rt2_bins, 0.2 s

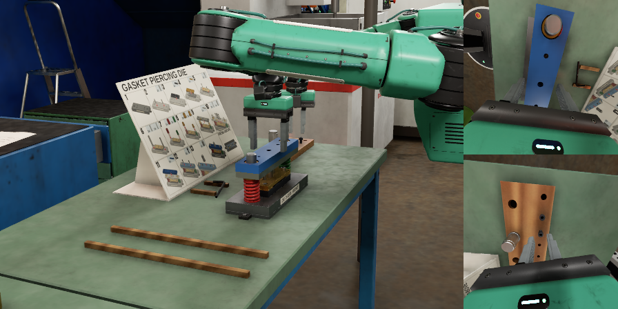R 598 -435 76, 0 0 -100, -97 -26 0, 26. L 513 0 136, 0 1 -100, 100 0 0, 68. Base. Camera -46 1349 513, 42 -87 -26, -90 -43 -3

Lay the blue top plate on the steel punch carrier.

0 128 128 128 128 128 128 195 128 111 145 128 128 128 188 128 128 128
